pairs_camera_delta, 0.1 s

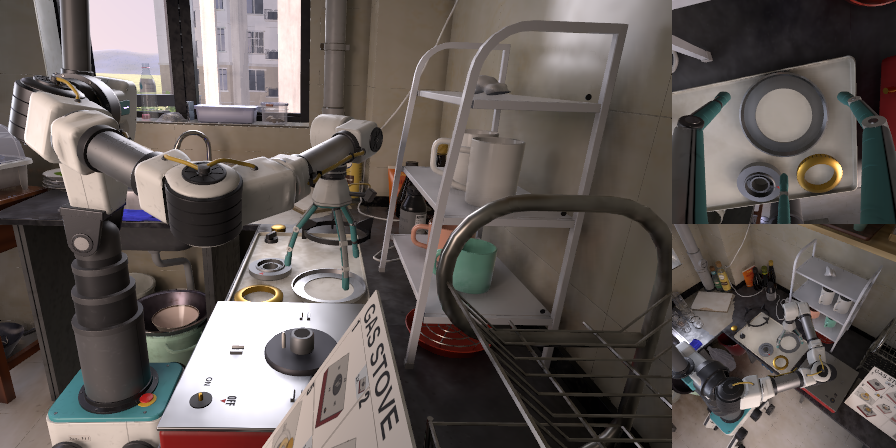R -14 94 964, -3 95 32, -64 23 -73, 175, tips 0 -96 200, 83 48 200, -83 48 200. Base. Camera 465, 3 -95 -32

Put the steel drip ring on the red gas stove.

position x=+0 y=+0 z=+1 rotation rx=+0.1 ry=+0.0 rz=+0.0 middle middle_x=+0 middle_y=+0 middle_z=+0 | base forward=+0 left=+0 turn_left=+0.0
